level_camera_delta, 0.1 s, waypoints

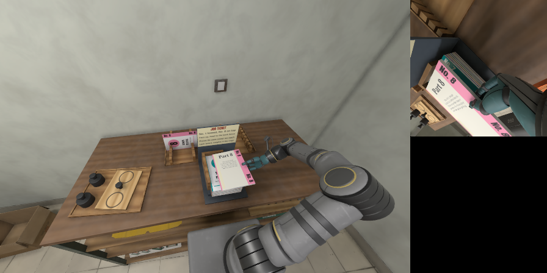R 188 551 402, -99 9 -12, 8 100 1, 0, tips 13 32 104, 18 45 105, 3 45 104. Base. Camera 695, 0 67 74, 100 0 0

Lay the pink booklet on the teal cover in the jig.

R491517518500500500499t506537476i498475485m502488493 B500500500
